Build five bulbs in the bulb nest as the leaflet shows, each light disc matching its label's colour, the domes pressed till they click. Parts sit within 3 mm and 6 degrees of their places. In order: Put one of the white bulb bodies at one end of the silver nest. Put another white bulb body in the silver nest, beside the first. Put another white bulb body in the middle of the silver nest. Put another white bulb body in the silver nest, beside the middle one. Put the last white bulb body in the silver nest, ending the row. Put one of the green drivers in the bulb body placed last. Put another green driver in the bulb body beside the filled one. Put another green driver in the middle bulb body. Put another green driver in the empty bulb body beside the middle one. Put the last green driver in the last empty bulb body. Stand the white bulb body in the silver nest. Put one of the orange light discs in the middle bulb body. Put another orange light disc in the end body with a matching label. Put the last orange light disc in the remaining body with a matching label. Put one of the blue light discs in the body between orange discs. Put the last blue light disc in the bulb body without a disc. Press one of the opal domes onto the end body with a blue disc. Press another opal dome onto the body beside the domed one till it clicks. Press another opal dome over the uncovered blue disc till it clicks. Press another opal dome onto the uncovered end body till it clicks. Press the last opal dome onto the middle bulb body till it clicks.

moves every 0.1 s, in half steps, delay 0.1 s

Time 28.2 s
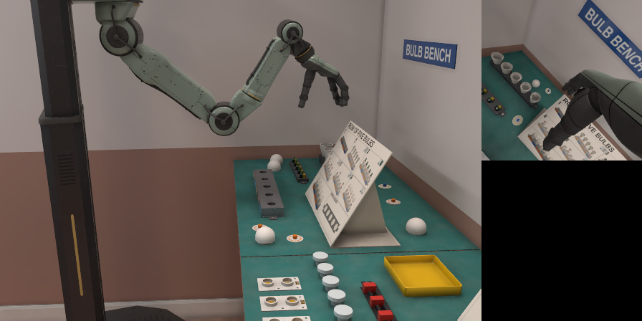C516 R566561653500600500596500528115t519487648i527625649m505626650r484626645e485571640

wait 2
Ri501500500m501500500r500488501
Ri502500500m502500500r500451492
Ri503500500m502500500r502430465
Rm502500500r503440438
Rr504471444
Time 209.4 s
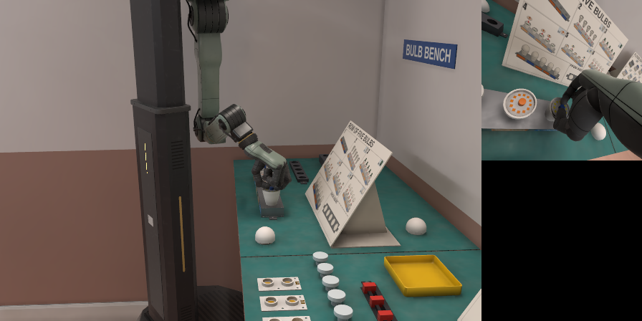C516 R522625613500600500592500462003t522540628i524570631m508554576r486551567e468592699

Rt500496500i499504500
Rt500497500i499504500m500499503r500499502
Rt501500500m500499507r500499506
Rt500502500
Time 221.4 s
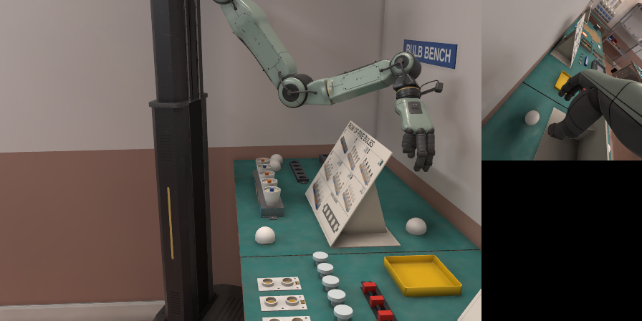C516 R620591572500599511495511401072t520511649i531601650m508602650r487548580e544549639

R514600503503510498500
R508602502503510498500
R503598501502508499500
R500576500499506498500
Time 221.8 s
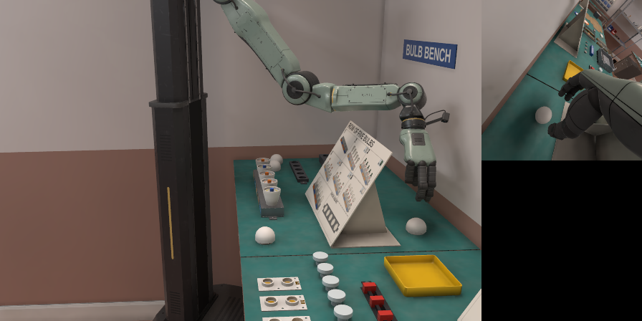C516 R623613573501599514488514402072t520511649i531601650m508602650r487548580e547547638

R498552501
R500526500499502498500
hold
hold
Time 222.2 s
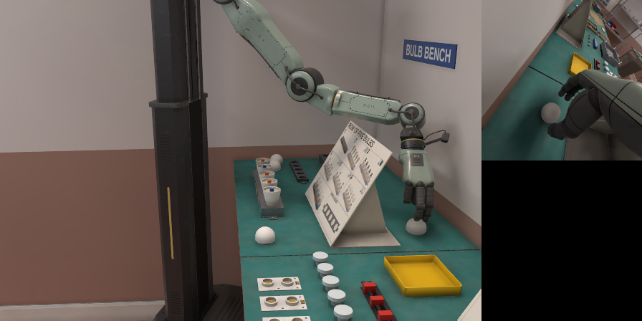C516 R623625573501599514485514402072t520511649i531601650m508602650r487548580e550544637

hold
R500518500
R500538500
R500546500
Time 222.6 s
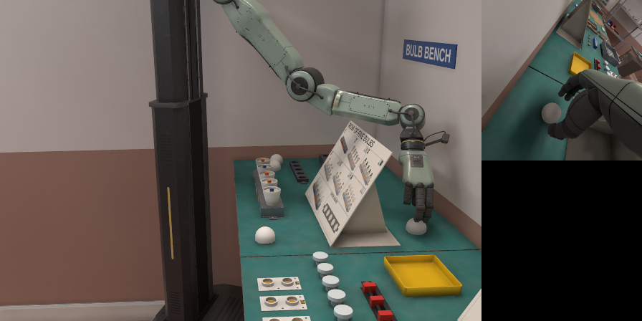C516 R623627573502599514485514402072t520511649i531601650m508602650r487548580e550544636

R501542497t500502500i500499500m500498500
R499534498t500506500i500495500m500495500
R500522500t500509500i500492500m500491500
Rt500511500i500490500m500490500
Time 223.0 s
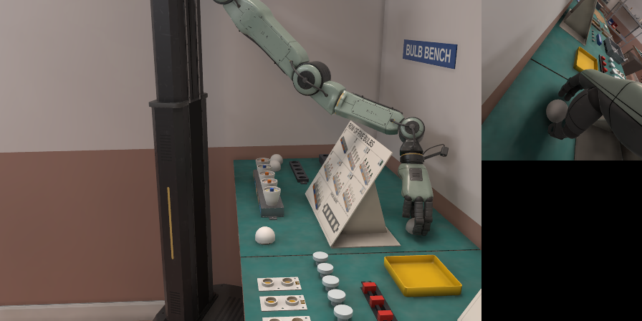C516 R623636572502599514485514402068t520512649i531600650m508600650r487548580e555539634

Rt500511500i500489500m500489500
R498500501t500509500i500495500m500495500
Rt500497500m500500499
Rt500503499i500498499m500498499r500500499
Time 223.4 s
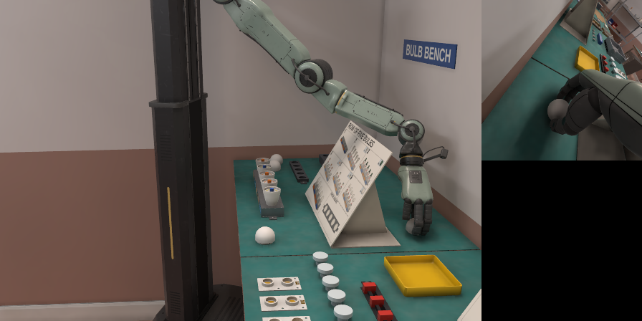C516 R623637573502599513485514402049t520522649i531589650m508590651r487548580e556538633

Rt500508498i499495499m500495498r500500496
R500498500t501513498i499494499m500493499
R499486503500498500500r500500496
R496472505500494500500t501513498i500494499m500493499r500500497
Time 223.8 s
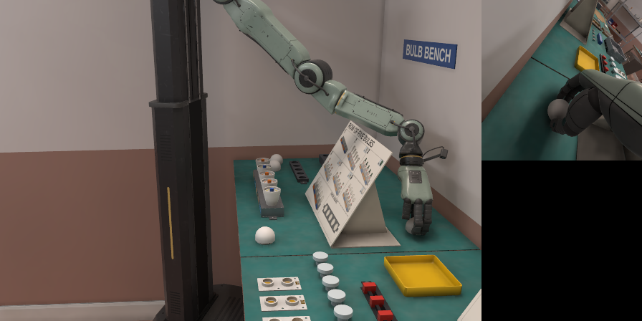C516 R623637573502599514485514402048t520522648i530589650m508589650r487548576e556538633

R492464507500494500500r500500497
R491458508500492500500r500500497
R491452512502488499500i499494499r500501497
R488448514502486499500
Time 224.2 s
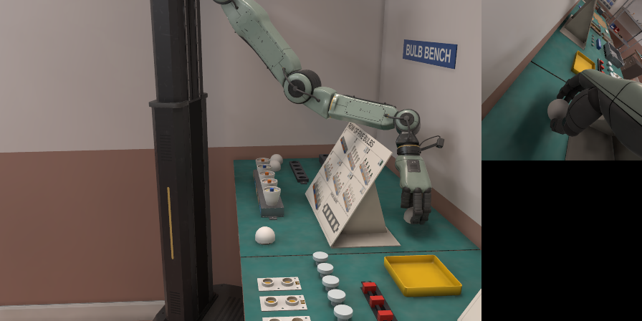C516 R622628574501599514491514401047t520522648i531588650m508589650r487549573e548546638

R486444515500486500500r500501497
R485436518500484500500
R483428519501480502500r500501497
R480422521501478502500
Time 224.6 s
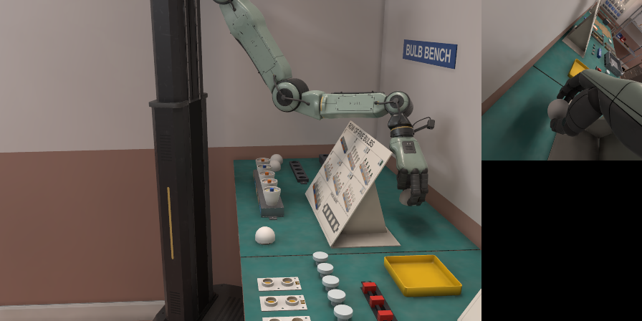C516 R618615578500599513502513401047t520522648i531588650m508589650r487550569e539554642

R478412525501476502500
R477404528501476502500r499501499
R477400528501474502500
R473402525501474502500
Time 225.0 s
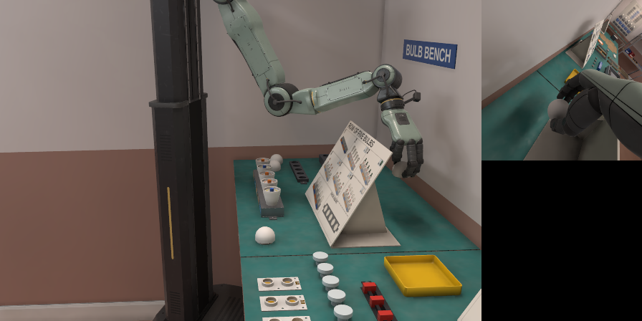C516 R613595584498599513520513403047t520522648i531588650m508589650r486551567e533558646

R469402523503478501500
R457410518503480501500
R444420515501480502500
R427442511501482502500
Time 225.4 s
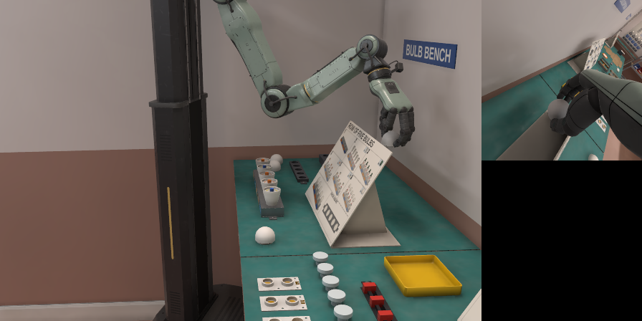C516 R605575589496599512536513408047t520522648i531588650m508589650r486551567e530559646

R410476509503486501500
R402512507504486502500
R404536511502480503500
R409550515501474502500
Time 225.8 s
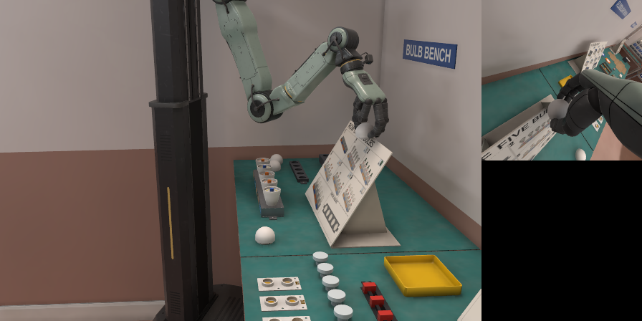C516 R585572591494599512547513413047t520522648i531588650m508589650r486551567e519563648

R412554520500472500500
R413554522500472500500
R413554522501470502500
R414556519499470503500
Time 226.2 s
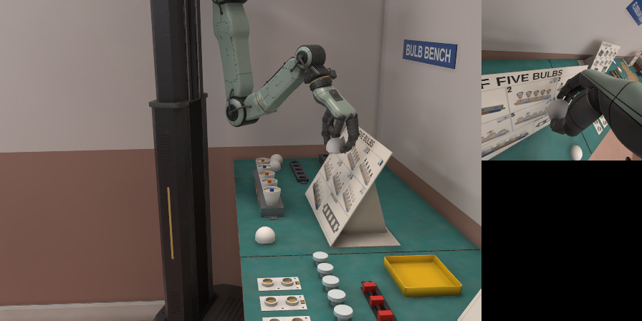C516 R565584595492599510565513425047t520522648i531588650m508589650r486551567e500569660

R415556521499472503500
R416556522501472502500
R416556522500470500500
R418554526500468500500
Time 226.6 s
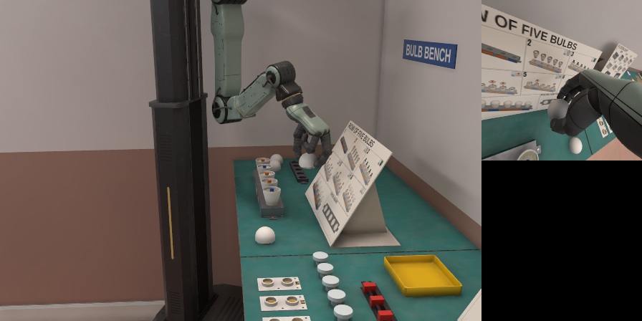C516 R546596600489599508580514442047t520522648i531588650m508589650r486551567e488569675

R427550534501468502500
R437546540499466503500
R440544543499464503500
R445542540501466502500
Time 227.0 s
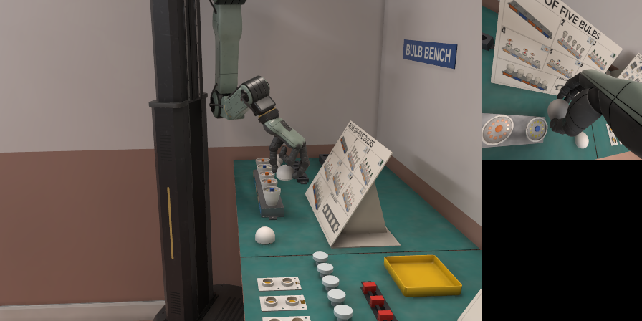C516 R531607607488599505593513465047t520522648i531588650m508589650r486551567e485568689

R455534534501472502500
R469522523501482502500
R486510511501492502500
hold
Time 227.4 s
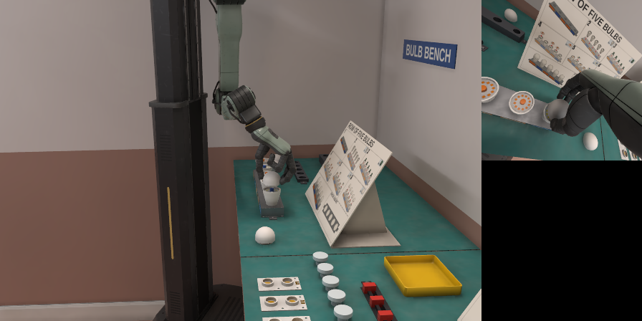C516 R522613614487599503597513481047t520522648i531588650m508589650r486551567e487566697

hold
hold
hold
R502514499t501516498i499492499m499491498
R503526501t502525495i499488498m499487496r500500501
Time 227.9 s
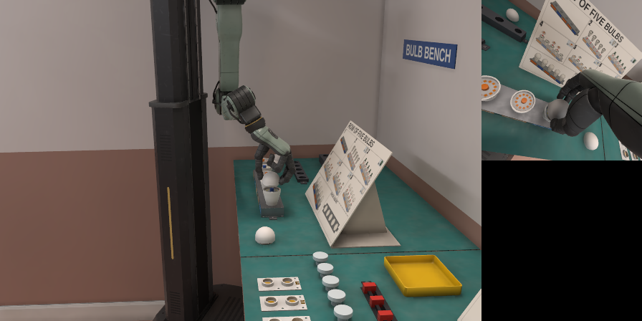C516 R522613614487599503597514482047t520522648i531588650m508589650r486551567e487566697

R501526502t503530493i499485497m499485495
R500520500t503531492i499484497m500483495
R500518500t503531492
R500518500r500500499
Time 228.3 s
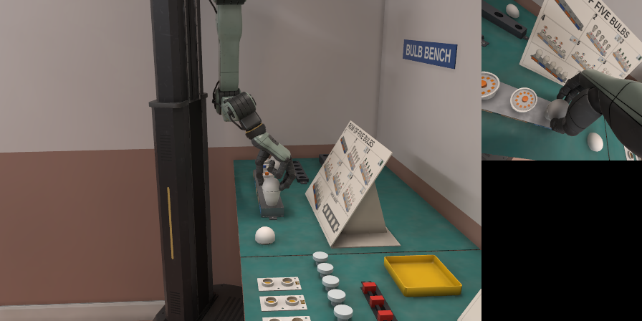C516 R522619614486599503597514482046t520523648i531587650m508588650r486551568e487566697

R500524500500498500500
R500528500
R498530501
R498530501
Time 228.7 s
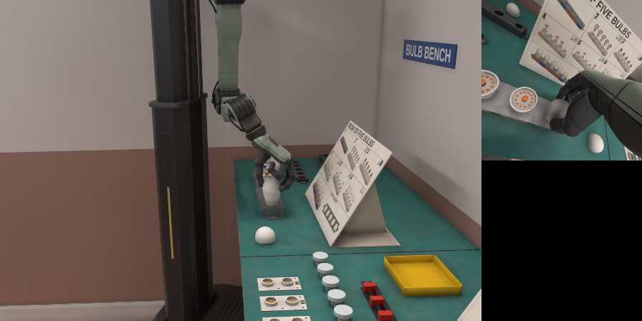C516 R522619614487599502598513482046t521522648i532586650m508587649r486551567e487566697

hold
hold
R496520500
R496514500
R498506501
